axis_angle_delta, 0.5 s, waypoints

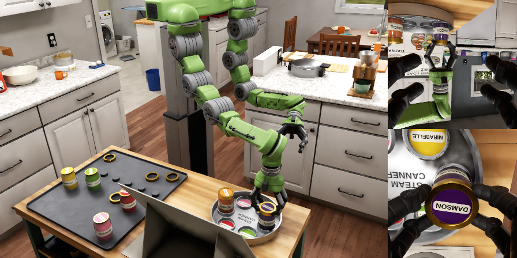R 611 -372 95, 0 0 -100, 98 21 0, 40, tips 19 -29 146, 18 27 146, -18 27 145, -18 -28 146. L 514 -58 158, 39 -85 -35, 91 41 0, 68, tips 19 42 147, 18 -42 147, -18 -41 147, -18 42 147. Base. Camera 1075 -1181 883, -62 63 -46, 73 68 -5

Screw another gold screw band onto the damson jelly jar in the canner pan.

right position: 0.0 0.1 0.0; gripper: 4.8; thumb: 0.0 -0.5 0.0; index: 0.0 0.4 0.0; middle: 0.0 0.5 0.1; ring: 0.0 -0.5 0.1
left position: 0.0 0.0 0.0; thumb: 0.0 0.0 0.0; index: 0.0 0.0 0.0; middle: 0.0 0.0 0.0; ring: 0.0 0.1 0.0
base: 0.0 0.0 0.0
